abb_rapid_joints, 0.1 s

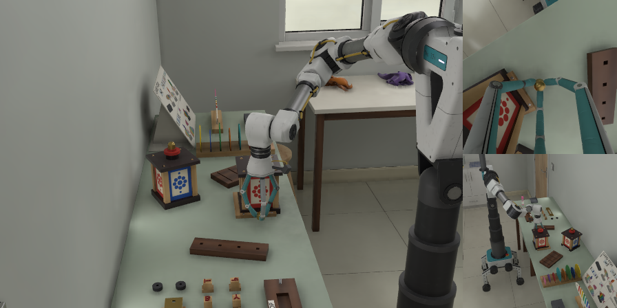R joints 48 67 -86 121 56 -70 27, 406 -316 40, 0 0 -100, 84 54 0, 20, tips 0 -17 199, 13 8 199, -14 9 199. Torso joints 501. Base. Camera 554 1106 872, -4 -92 -40, -100 6 -3
MoveAbsJ [48.1,67.1,-85.9,120.8,56.4,-69.8,26.9], vmax, fine, tool0;
g_MoveTo 19.7;
Set_thumb [0.0,-16.6,198.6];
Set_index [13.2,8.5,198.8];
Set_middle [-14.0,8.6,198.9];
Set_torso [501.3];
Set_base [0.0,0.0,0.0];

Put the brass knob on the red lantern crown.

MoveAbsJ [52.1,67.5,-84.6,126.7,59.7,-75.5,19.5], vmax, fine, tool0;
g_MoveTo 4.8;
Set_thumb [0.0,-3.6,194.6];
Set_index [-1.8,-1.5,192.8];
Set_middle [1.0,-1.4,192.9];
Set_base [0.0,-0.1,0.0];
